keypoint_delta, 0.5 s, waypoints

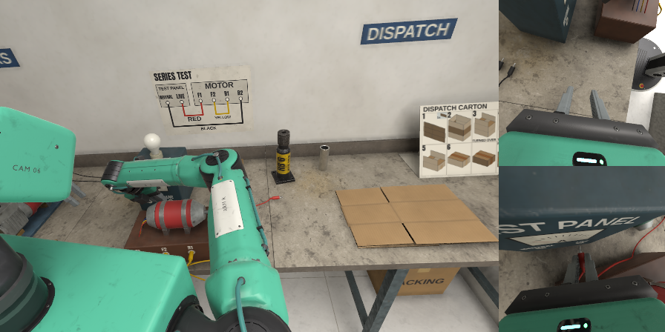R -361 627 706, 32 86 39, 94 -32 -6, 11. L -633 575 674, 42 91 1, 2 0 -100, 34. Base. Camera 720, -4 57 82, 100 6 0

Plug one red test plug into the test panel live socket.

R506521502512497500490505501 B500500500
